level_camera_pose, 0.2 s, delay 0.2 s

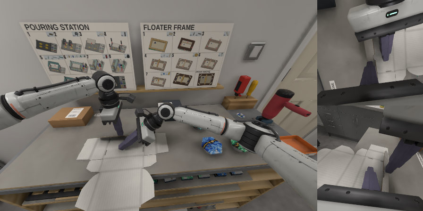R -161 420 277, -74 65 -16, -23 -1 97, 0. L -183 398 337, 0 100 1, 9 1 -100, 0. Base. Head -12 35. Camera 1290, 0 58 82, 100 0 0
R460605319426565484477499597000 L454599334500600501509501400000 B500500500 E500500

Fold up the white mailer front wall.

R460608319428567483477500597000 L455604330500600500509500400000
